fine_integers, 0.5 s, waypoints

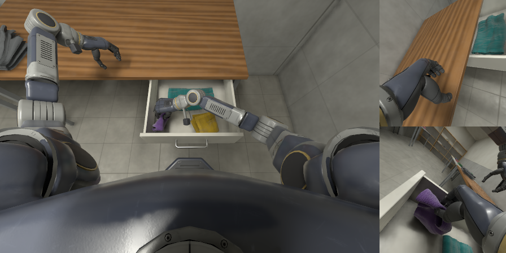R 389 152 748, 0 35 -94, 0 94 35, 3, tips 23 35 125, 22 56 127, 2 50 125, -13 47 122, -28 50 110. L 612 379 888, 0 0 -100, -70 71 -1, 62, tips 15 -8 124, 21 -86 125, 4 -86 126, -12 -86 122, -27 -88 110. Base. Head 0 69. Camera 90 2 1378, 36 0 -93, 0 -100 0
38901,15218,74779,-3,30882,5585,287,2346,3484,12478,2217,5577,12705,204,4964,12522,-1270,4732,12180,-2757,4952,10965,61175,37893,88793,-11975,29034,-87,6227,1502,-847,12399,2117,-8586,12543,393,-8561,12552,-1213,-8622,12161,-2728,-8758,10969,0,0,0,-13,12011

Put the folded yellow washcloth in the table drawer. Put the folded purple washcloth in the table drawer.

38850,12293,71686,-93,31067,4729,56,1988,6988,10830,1917,3170,11704,514,4168,12009,-1237,4798,12188,-2747,4986,10965,61179,37871,88788,-11976,29033,-80,6226,1509,-844,12398,2120,-8567,12544,389,-8610,12502,-1209,-8626,12157,-2796,-8987,10887,-11,-1,1,-4,11992
